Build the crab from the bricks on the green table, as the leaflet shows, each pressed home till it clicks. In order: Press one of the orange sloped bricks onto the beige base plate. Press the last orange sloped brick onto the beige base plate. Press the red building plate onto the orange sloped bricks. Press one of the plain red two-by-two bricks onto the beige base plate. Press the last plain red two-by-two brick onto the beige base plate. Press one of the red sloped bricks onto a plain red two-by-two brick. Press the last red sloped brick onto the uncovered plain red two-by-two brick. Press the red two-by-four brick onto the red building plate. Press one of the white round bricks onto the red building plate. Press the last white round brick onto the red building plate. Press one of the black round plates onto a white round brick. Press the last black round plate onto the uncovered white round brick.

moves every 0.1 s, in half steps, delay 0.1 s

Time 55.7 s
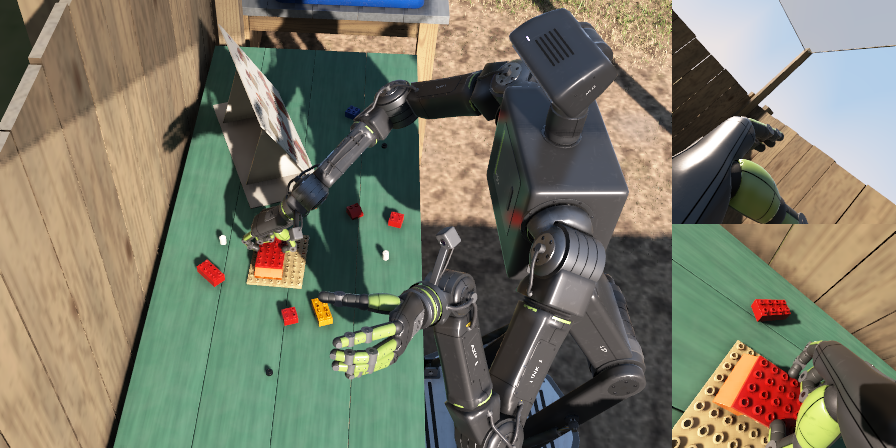C548 R469868557506600500401506512034t515514608i515581609m506545562r490543556l478542551e541799609 L503720404402483490484535592096t515512623i521394624m504394625r487393622l472396602e569807408

R508512503501500506500t501508500i501492500
R507508501501500506500t500503500i500497500
R507504501501500506500t500498501i500501501
R505502502t500497502i500502503
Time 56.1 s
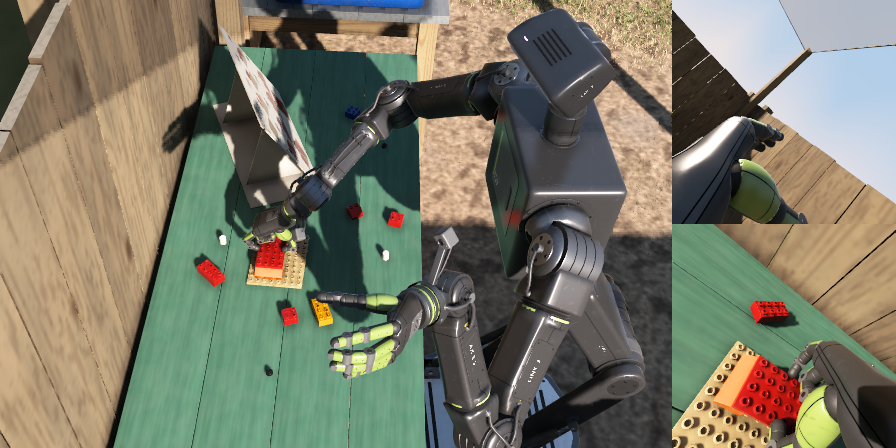C548 R469868557502600500401502512033t514515607i515581610m506545562r490543556l478542551e543800611 L503721404402484490485535592096t515512623i521394624m504394625r487393622l472396602e568806408

R505500502
R505492502
R505480502t500497502
R503462501t500498502e494480510
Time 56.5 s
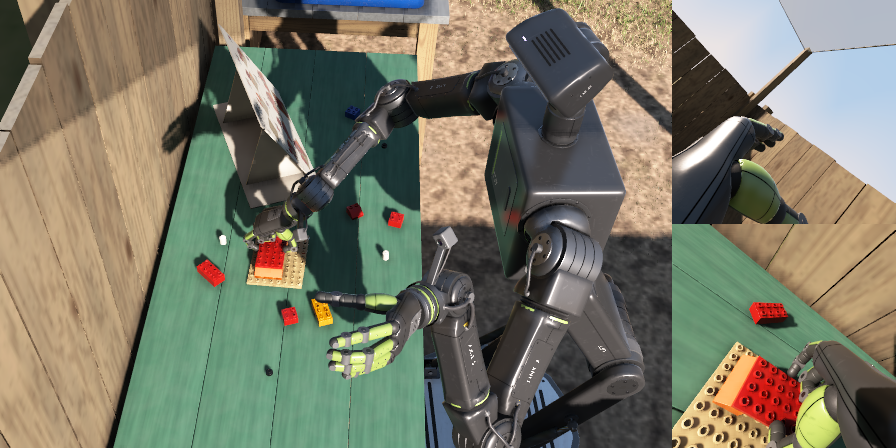C548 R470867557501600501401501512037t514512609i515584613m506545562r490543556l478542551e543799612 L502721404402484490485535592096t515512623i521394624m504394625r487393622l472396602e569806408

R501450502t500499502i500499499m500499505r500499502l500500502e490474512
R500452500t500500501m500498507r500498506l500499504
R502464499i500499500m500498508r500498504
R503480501m500500506r500498506l501498505
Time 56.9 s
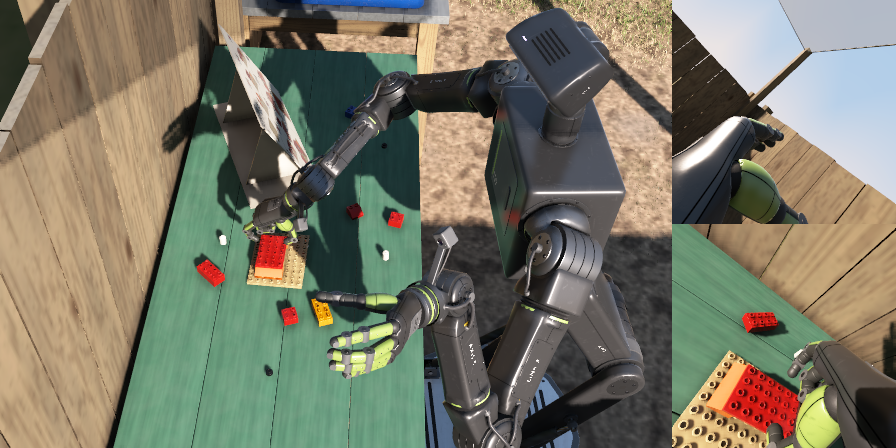C548 R470858557500600500401500512037t515511611i515582612m506543568r490542560l478541554e542795614 L503721405402484490485535592096t515512623i521394624m504394625r487393622l472396602e569806408

Rm500501504r500499505
R501498502m500501503l501500502
Rl500500502
Rr500500501
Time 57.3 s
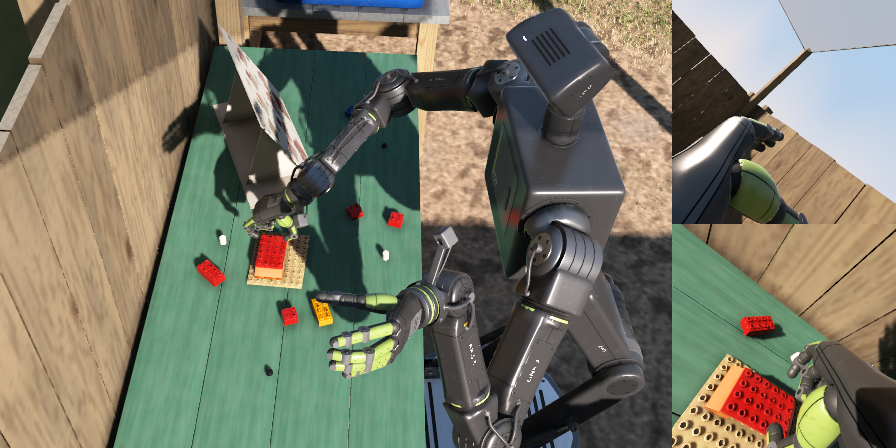C548 R470856557501600501401501512037t515511611i515582613m506543574r490540565l478540558e542795614 L503721405402484490485535592096t515512623i521394624m504394625r487393622l472396602e569806408

Rt501499503i500503504
Rt504492510i499510510
Rt501484512i500518511l501500500
Rt500480508i501517506
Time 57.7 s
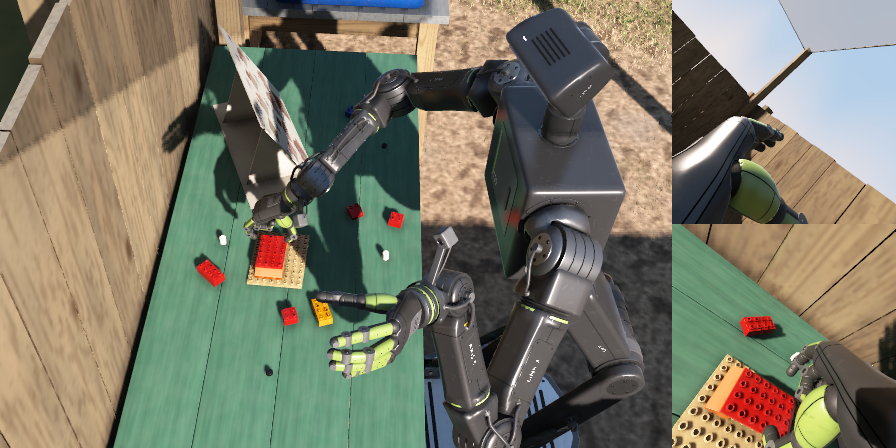C548 R470856557501600501401501512052t517503621i514595623m506544574r490540566l478539559e542795614 L503721405402484490485535592096t515512623i521394624m504394625r487393622l472396602e569806408

Rt498486502i501508501
Ri500504499
Rt499497499i500502499
hold
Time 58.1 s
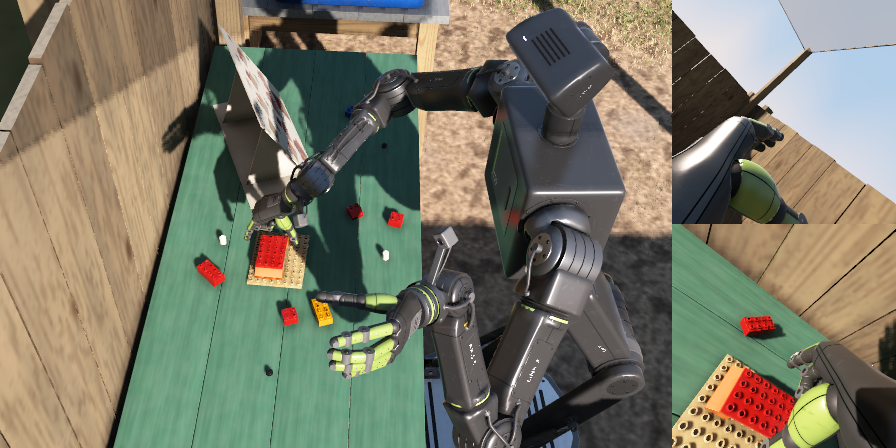C548 R470856557501600501401501512071t515489623i515605624m506544574r490540566l479539559e542795614 L503721405402484490485535592096t515512623i521394624m504394625r487393622l472396602e569806408

hold
R504490498497498499500t500517502i500483502
R505482493494496501500i500482502
R507480483487494502500t500515501i500485501
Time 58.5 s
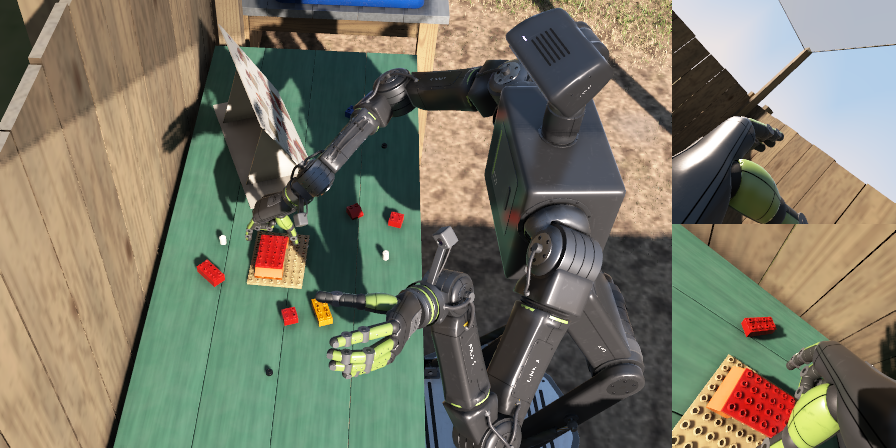C548 R470855556501600498401501510052t515501625i515591626m506544574r490540566l479539559e542794615 L502721405402484490485535592096t515512623i521394624m504394625r487393622l472396602e569806408

R515482471483492502500t500510500i500489500
R520484459479488502500t500510500i500490500
R524488448474486501500t500502500i500498500
R529494441471484501500t500507499i500494499m500500498r500500499l500500499
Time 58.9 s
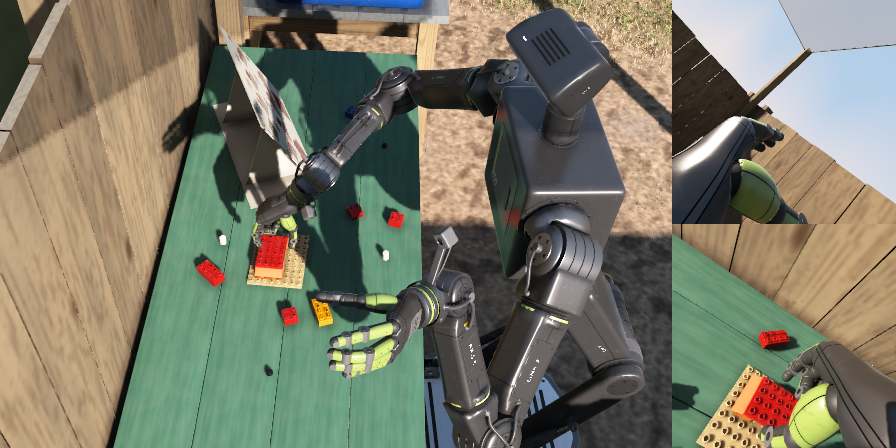C548 R474852547501599483400501502035t515512625i515580626m506544574r490540566l479539559e544795617 L503721405402484490485535592096t515512623i521394624m504394625r487393622l472396602e569806408

R531498436469482500500t500502500i500497500m500500501r500500501l500500501
R530502434468482498500t500503500m500500501r500500501e508512498
R528506433468482498500t500501500i500498500m500500501e504512494
R528514435467482496500t501508499i501491499m500500498r500500498l501500498
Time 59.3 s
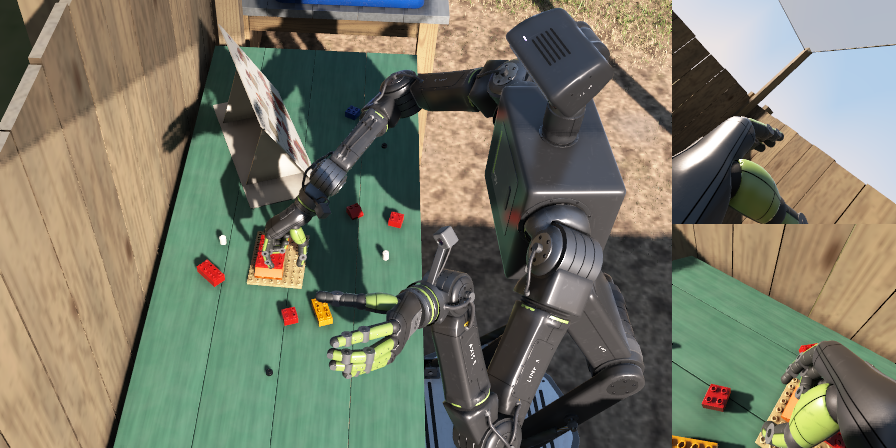C548 R480852532505592461401501488031t515515625i515577625m506543574r490540566l478539560e546798616 L503721405402484490485535592096t515512623i521394624m504394625r487393622l472396602e569806408

R528520438469484495500t500502500i500501500m501500500r500500499l501500500
R522526449473486495500m500500501
R517530463478488495500m500500501r500500501
R511528481483490497500
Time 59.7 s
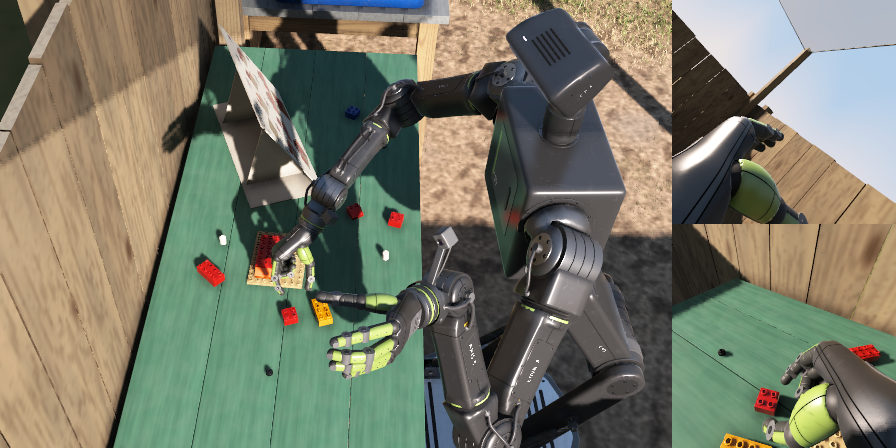C548 R485857520514582445403501477028t515517625i515577625m506543574r490540566l479539560e547802613 L503721404402484490485535592096t515512623i521394624m504394625r487393622l472396602e569806408

R505524493488494499500
R502512499
R503502501
hold
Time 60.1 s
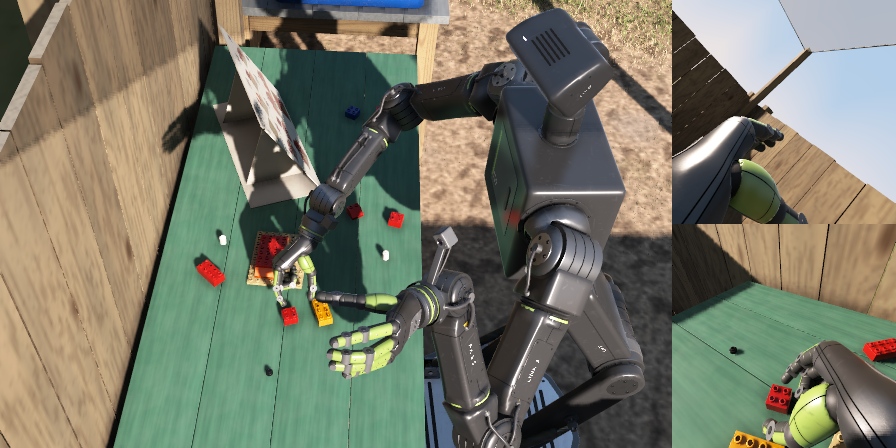C548 R486861518516579441403501474029t515517625i515578625m506543574r490540566l479539560e546803612 L503721405402484490485535592096t515512623i521394624m504394625r487393622l472396602e569806408

hold
R492512497
R482526491498498501500
R480528487
R481526489t500502500
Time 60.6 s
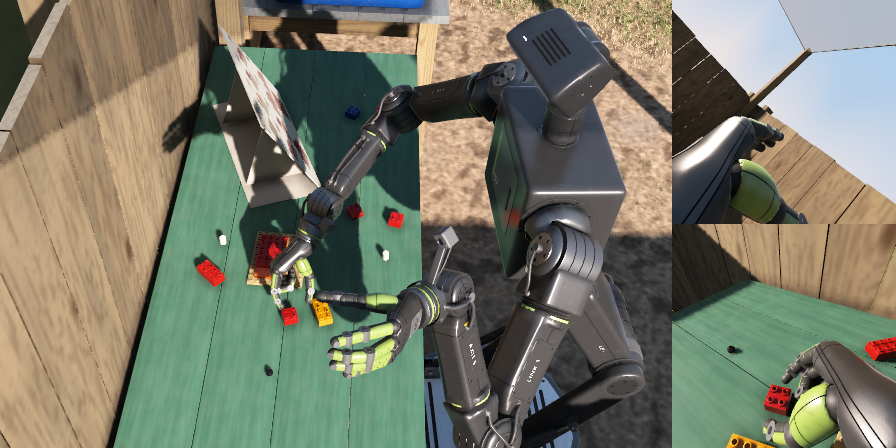C548 R483865517517579441404500473029t515517625i515578625m506543574r490540566l479539560e544803608 L503721405402484490485535592096t515512623i521394624m504394625r487393622l472396602e569806408

R490524494t500507499i500495499m500500499r500500499l500500499
R500520500t500502500i500497500m499500500r501500500l500499500
R504514503t500506499i500495499m500500499r500500499l500500499
R503508501t500498500i500500501m500500501r500500501l500500501
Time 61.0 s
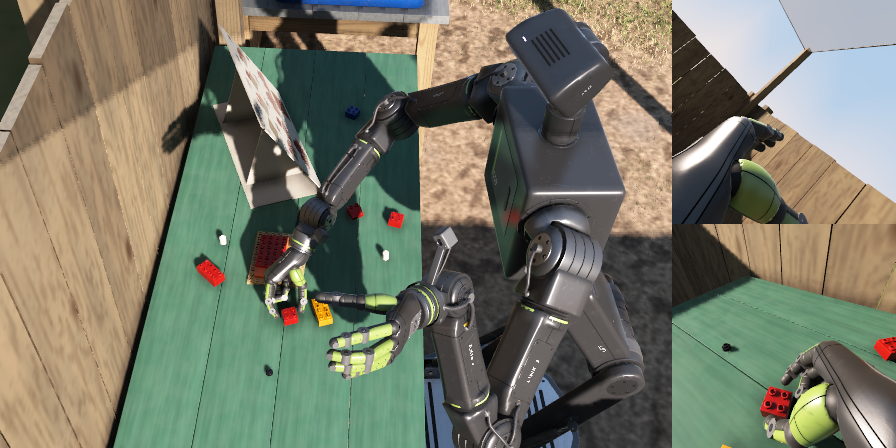C548 R481870515517579441404500473023t515521624i515574625m506543574r490540566l479539559e543804605 L502721404402484490485535592096t515512623i521394624m504394625r487393622l472396602e569806408

hold
Rm500500501
R503498501
Rt500505500i500493499r500500499
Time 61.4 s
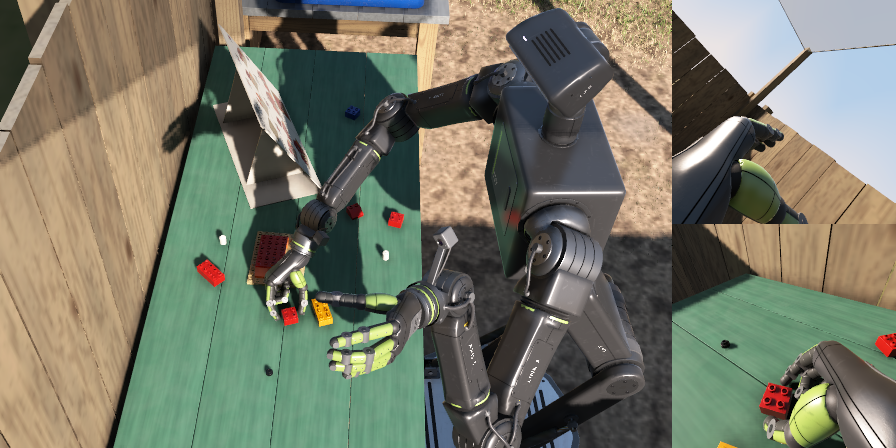C548 R481871515517579441404500473025t515519624i515575626m506543574r490540567l479539560e543805605 L502721404402484490485535592096t515512623i521394624m504394625r487393622l472396602e569806408

hold
Ri500494500l500500499
Rt500504500i500496500
Rt500501500i500501500
Rt500506499i500494498m500500499
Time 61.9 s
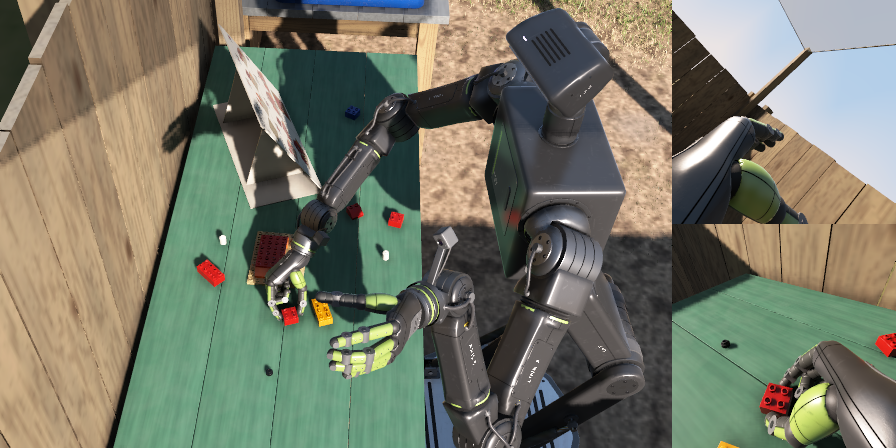C548 R481871515517579441404500473017t515524624i515568626m506543574r490540566l478539559e543805605 L503721404402484490485535592096t515512623i521394624m504394625r487393622l472396602e569806408

Rt501513497i502486496m500500497r500500497l501500497
Rt502519495i503480494
Ri503482495m500500497r500500497
Rt501519495i502482495m500500497r500500497l501500498
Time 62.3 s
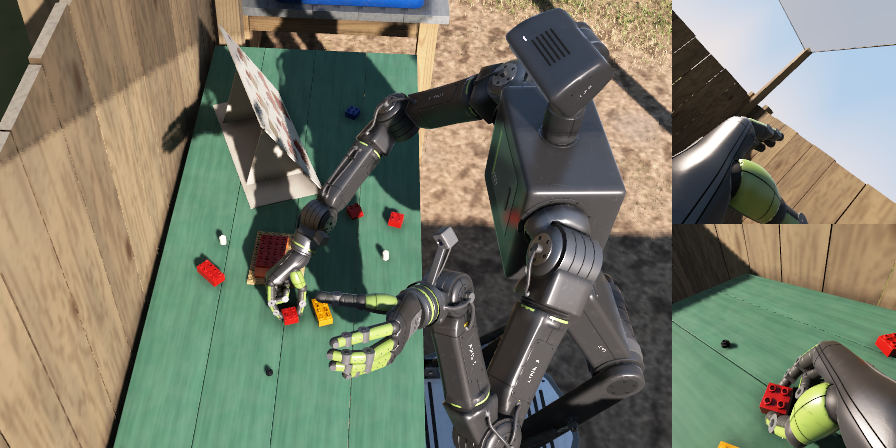C548 R481871515517579441404500473015t515525624i516566625m506543572r490540563l479539557e543805605 L503721404402484490485535592096t515512623i521394624m504394625r487393622l472396602e569806408

Rm500500497l501500498
Rm500500497r500500497l500500498
Rt502519494m500500497r500500497l500500498
R501492502
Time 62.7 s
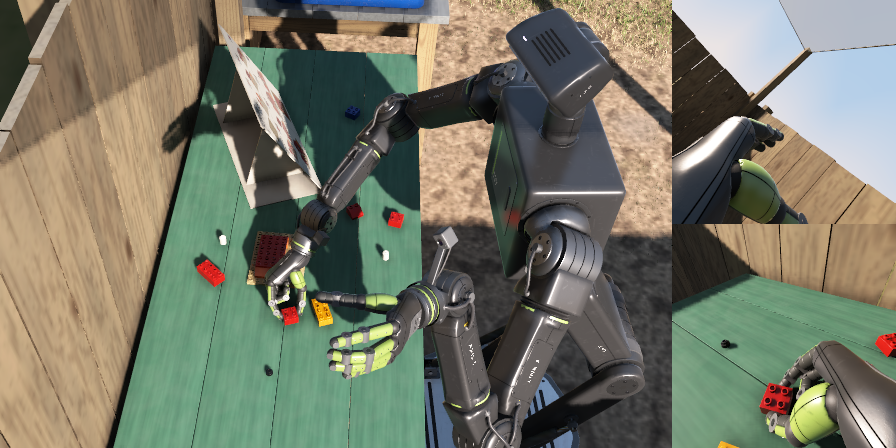C548 R481871515517579441404500473014t515526624i515566625m506543568r490540560l479539554e543805605 L503721404402484490485535592096t515512623i521394624m504394625r487393622l472396602e569806408

R501484502m500500497r500501498l500501498
R501470502
R503456501e494482516
R505448506500506500500t502518495i503481494m500501498r499501499l500501499
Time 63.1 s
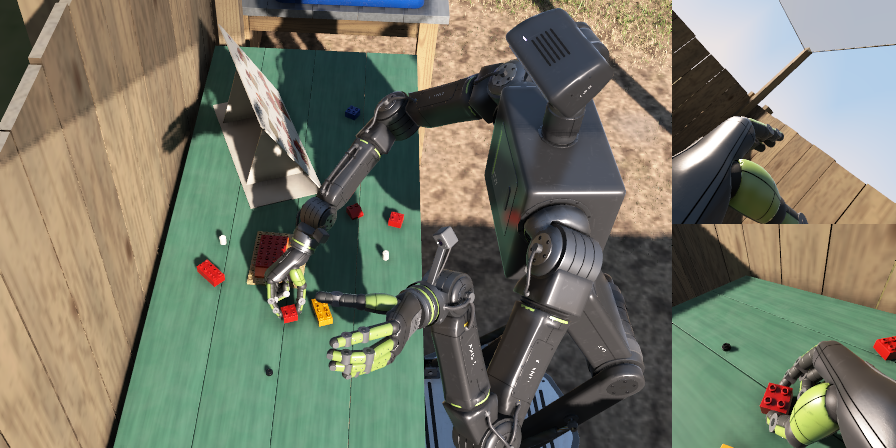C548 R481866515517579441404500473014t515526624i515567625m506543565r491541558l479540552e543803607 L502721404402484490485535592096t515512623i521394624m504394625r487393622l472396602e569806408

R506446517499516498500
R509454527500528500500
R509466531500534500500m500501499r500501499l500501499
R507476532500538500500
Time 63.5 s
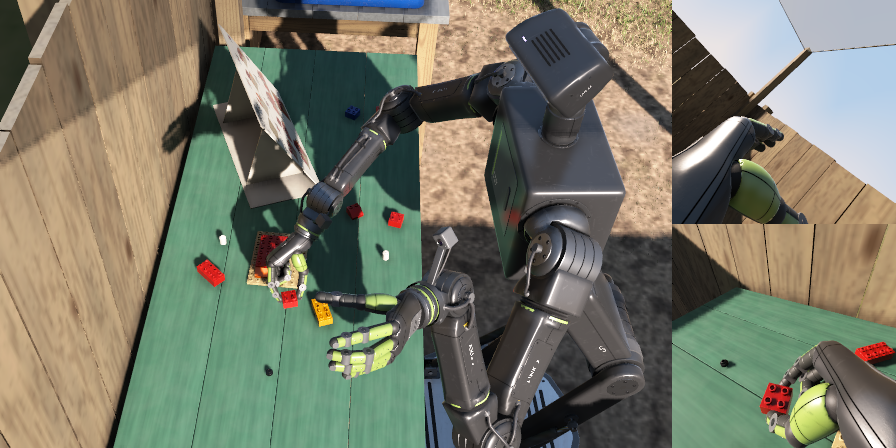C548 R482856519508579439401500488015t515526624i515567625m506545563r490541557l478541551e550807612 L503721404402484490485535592096t515512623i521394624m504394625r487393622l472396602e569806408

R506482535500538500500
R509488536501538502500
R509490536501538502500
R508490534500538500500
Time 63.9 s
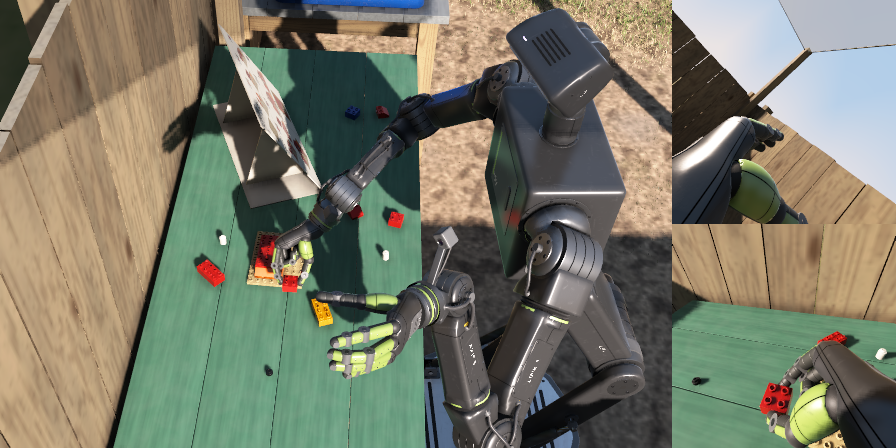C548 R482853527490579440401500517015t515526624i515567625m506545562r490542556l478542551e560814613 L503721404402484490485535592096t515512623i521394624m504394625r487393622l472396602e569806408

R507492537500538500500e528520493
R509494536500538500500e525520492
R509496536501538502500e523522487
R508498534503538501500
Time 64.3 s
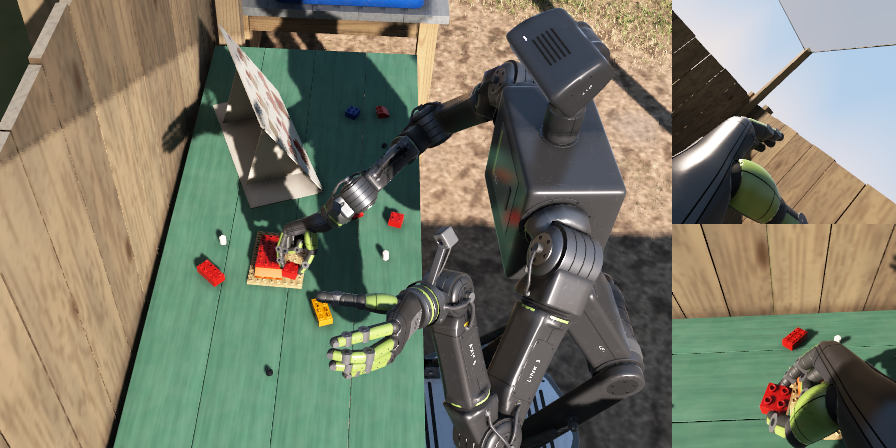C548 R483851535473579445410500544015t515526624i515567625m506545562r490542556l478542551e566819612 L503721405402484490485535592096t515512623i521394624m504394625r487393622l472396602e568807408

R508496534502538499500
R508500534500536500500
R508500534500536500500
R508500534500538500500
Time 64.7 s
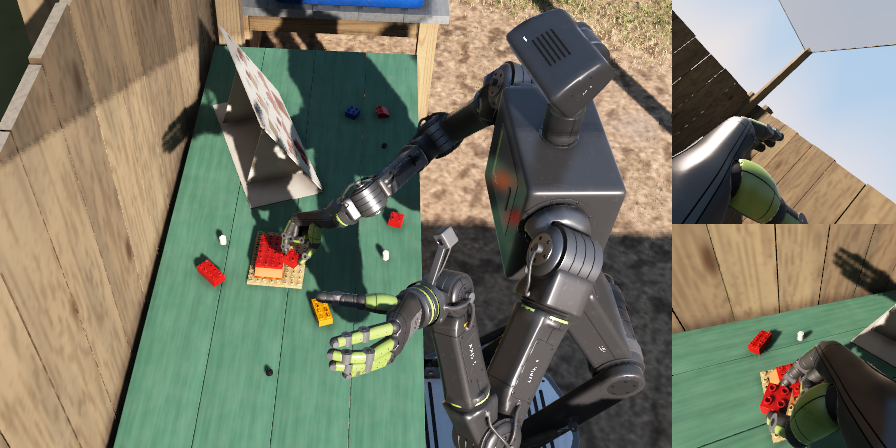C548 R483852543459579455426500567015t515526624i515567625m506545562r490542556l478542551e570823607 L503721404402484490485535592096t515512623i521394624m504394625r487393622l472396602e568806408

R506500535500538500500
R506502535503538501500e506512475
R507504537503538501500e501510475
R508504534500538500500
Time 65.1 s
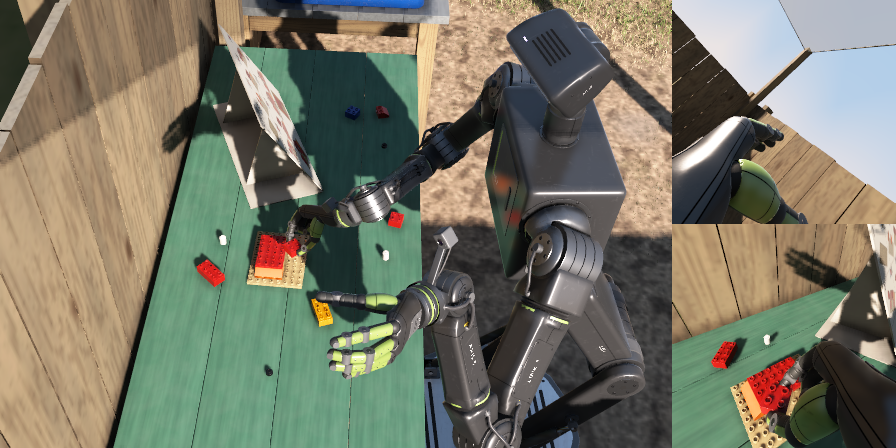C548 R484852551448579469448500585015t515526624i515567625m506545562r490542556l478542551e572826602 L503721404402484490485535592096t515512623i521394624m504394625r487393622l472396602e569806408

R506506535500538500500
R505506533500538500500
R505508533500538500500
R505510533502538499500
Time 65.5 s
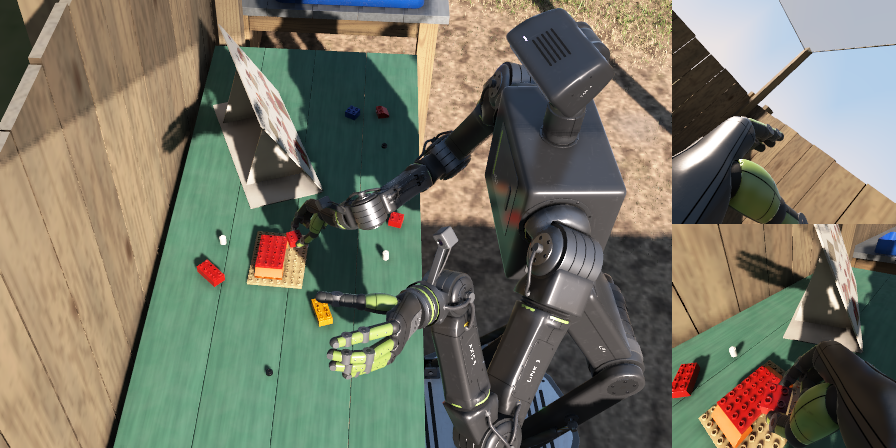C548 R485854559441579484474500597015t515526624i515567625m506545562r490542556l478542551e573829595 L503721404402484490485535592096t515512623i521394624m504394625r487393622l472396602e569806408

R505514533503538501500e490506469
R504514527501534502500e489504472
R503516521500530500500e491504473
R503516514500524500500
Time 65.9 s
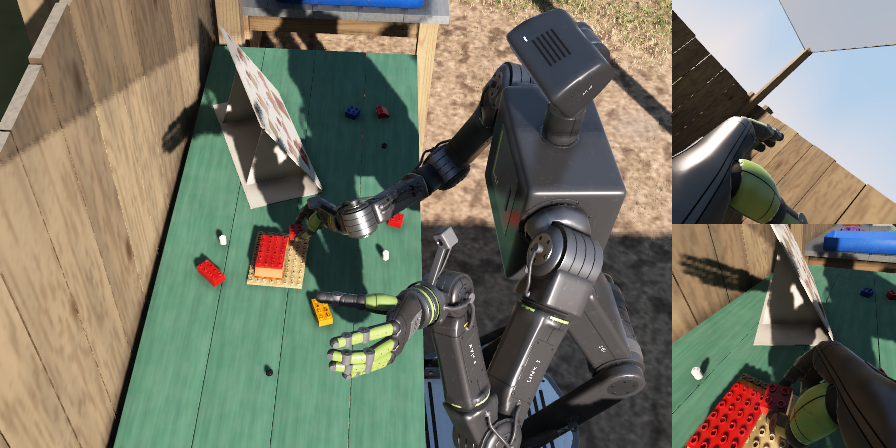C548 R485857566439579501501499600015t515526624i515567625m506545562r490542556l478542551e571830589 L503721404402484490485535592096t515512623i521394624m504394625r487393622l472396602e568806408

R502516508500516500500
R502510504500510500500
hold
hold
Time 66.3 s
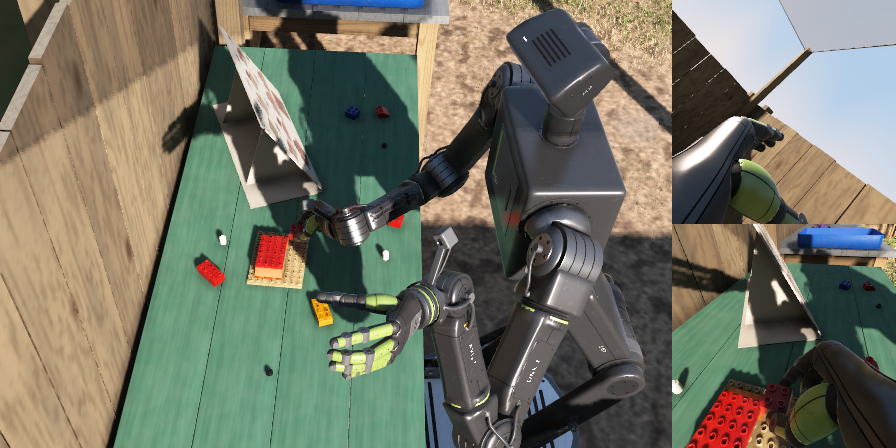C548 R485860567440579508512499599015t515526624i515567625m506545562r490542556l478542551e570831585 L503721404402484490485535592096t515512623i521394624m504394625r487393622l472396602e568806408

hold
R501508502
R499520503
R498524501
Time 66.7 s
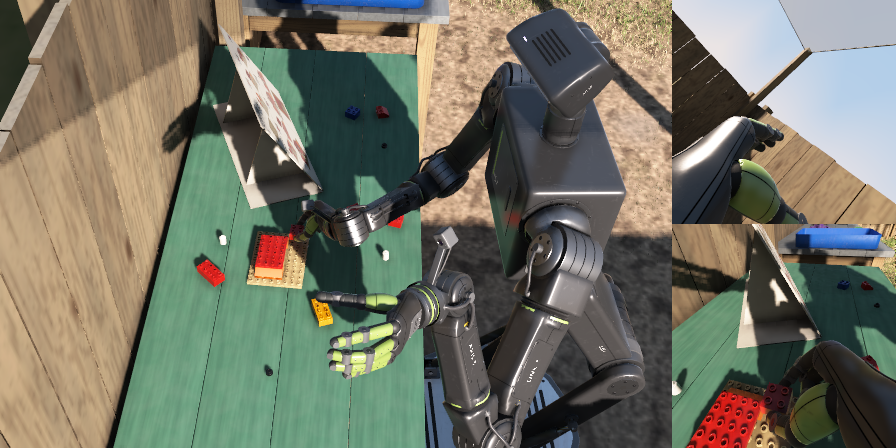C548 R485862567440579508512499599015t515526624i515567625m506545562r490542556l478542551e571831585 L503721404402484490485535592096t515512623i521394624m504394625r487393622l472396602e568806408

R498520501
R501518502
R499514503
R500512504
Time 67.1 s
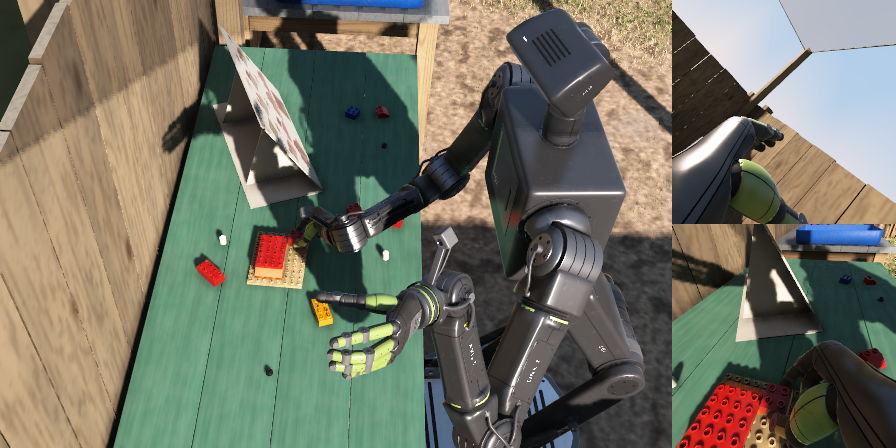C548 R485866567440579508512499599015t515526624i515567625m506545562r490542556l478542551e571831584 L503721404402484490485535592096t515512623i521394624m504394625r487393622l472396602e568806408

R498508505
R498504505
R499502503
R501502502
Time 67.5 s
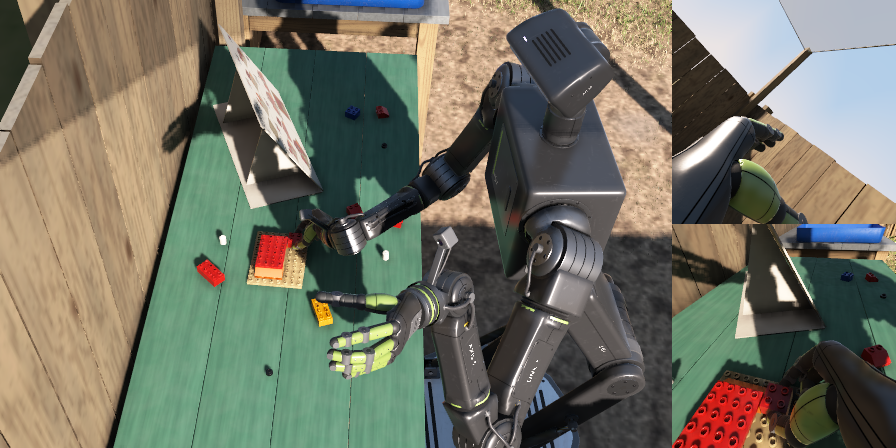C548 R484868568440579508512499599015t515526624i515567625m506545562r490542556l478542551e571831584 L503721404402484490485535592096t515512623i521394624m504394625r487393622l472396602e568806408

R501504502
hold
hold
hold
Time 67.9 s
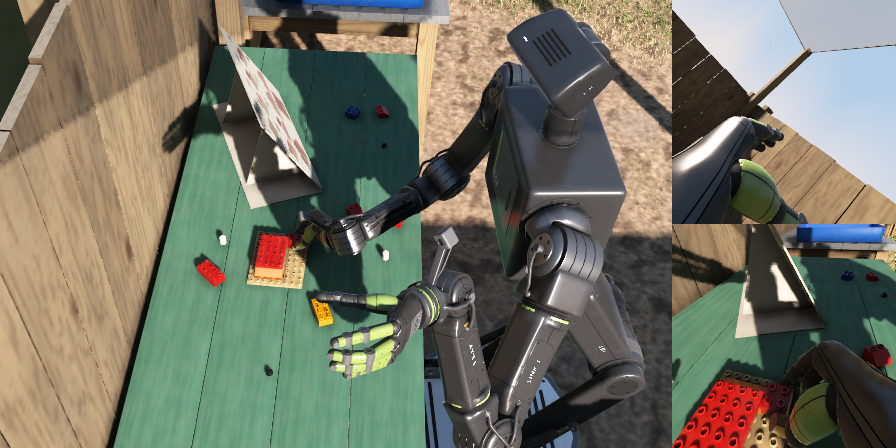C548 R484869568439579508512499599015t516526624i516567625m506545562r490542556l478542551e571831584 L503721404402484490485535592096t515512623i521394624m504394625r487393622l472396602e568806408

R501498502t502520494i503479493r500501500
R503496501t502522493i503478492
Ri503477492
hold
R503500501
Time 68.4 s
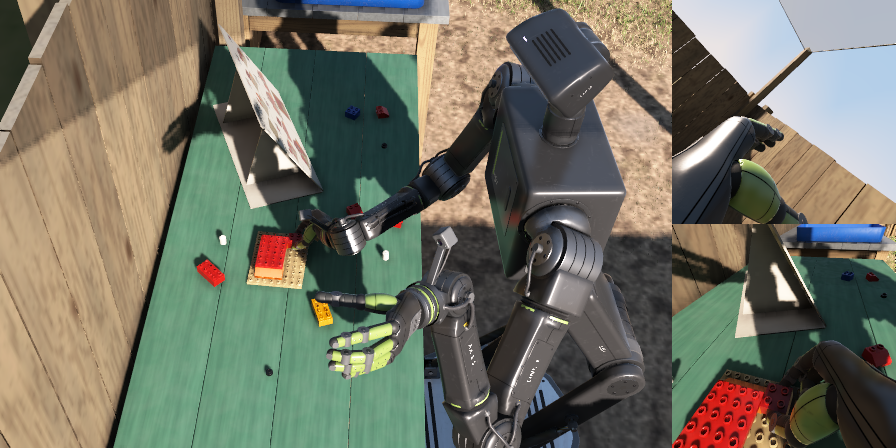C548 R484868568440579508512499599015t515526624i515566625m506545562r490543556l478542551e571831584 L502721404402484490485535592096t515512623i521394624m504394625r487393622l472396602e568806408

R503502501
R504508503
R504514503
R502516504499500498500
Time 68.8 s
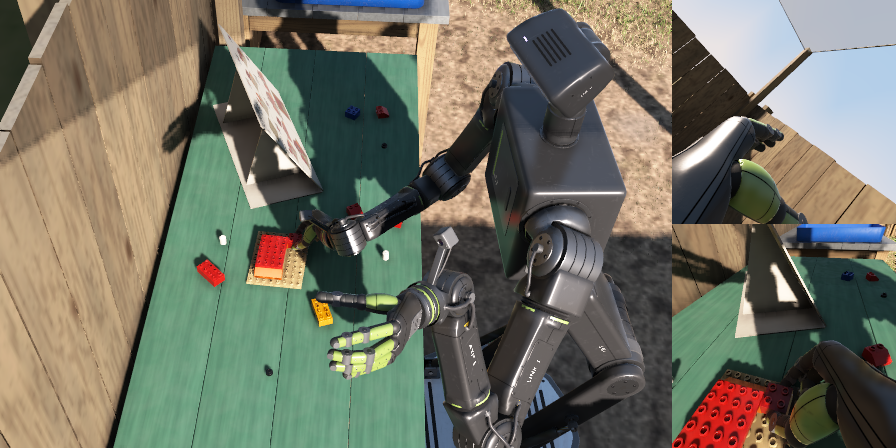C548 R484869568439579508512499599015t516526624i515566625m506545562r490543556l478542551e571832584 L503721404402484490484535592096t515512623i521394624m504394625r487393622l472396602e568806408

R499518503496500497500
R504516503495500498500
R506518504495500498500
R504518505492500497500e502500508
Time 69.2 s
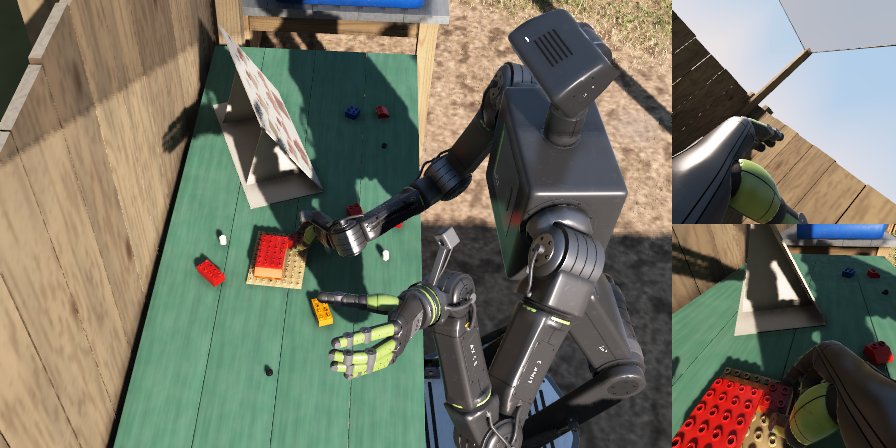C548 R484870568439579506512501599015t517526624i515566625m506545562r490543556l478542551e572832584 L503720404402483490484535592096t515512623i521394624m504394625r487393622l472396602e568806408

R504518503492500497500
hold
hold
R504512500503500496500
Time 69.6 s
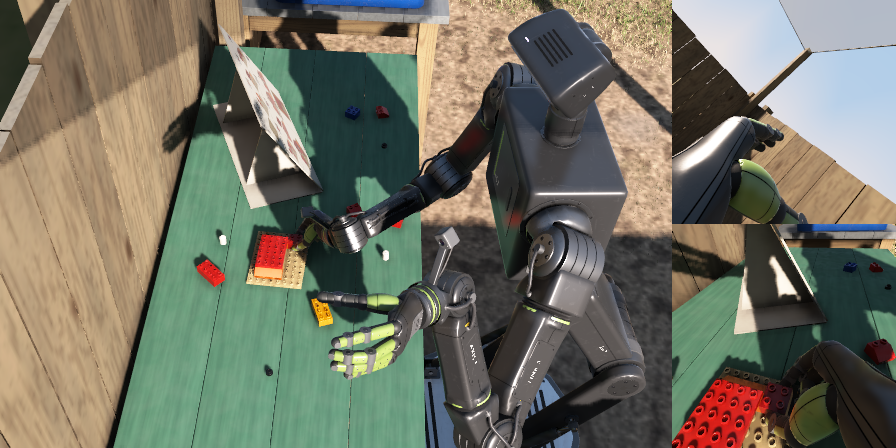C548 R484870568438579504512504599015t516525624i516565625m506545562r490543556l478542551e572832586 L503720404402483490484535592096t515512623i521394624m504394625r487393622l472396602e568806408

R504506500505500497500t500518495i502484495
R504504500505502497500t500506499i501494499
R504504500505502497500t500499500i500501500
R505502502t500497500i500503500
